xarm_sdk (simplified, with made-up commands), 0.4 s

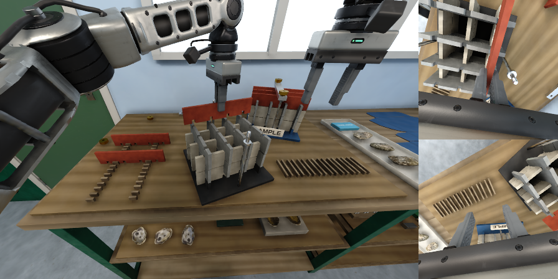R 475 -183 1104, 0 0 -100, -2 100 0, 50. L 518 49 1053, 0 0 -100, 86 50 0, 7. Base. Head 10 36. Camera 127 15 1212, 80 14 -58, 17 -99 0
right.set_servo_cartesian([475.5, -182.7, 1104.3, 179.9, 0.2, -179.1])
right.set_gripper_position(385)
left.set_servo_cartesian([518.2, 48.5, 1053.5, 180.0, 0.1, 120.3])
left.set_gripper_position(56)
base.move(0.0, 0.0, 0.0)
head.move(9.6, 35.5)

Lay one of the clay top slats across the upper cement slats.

right.set_servo_cartesian([475.5, -182.4, 1104.1, 179.9, 0.2, -179.3])
left.set_servo_cartesian([518.8, 48.7, 1023.2, 179.8, -0.4, 119.8])
left.set_gripper_position(0)
base.move(0.1, 0.0, 0.0)
head.move(9.5, 35.5)
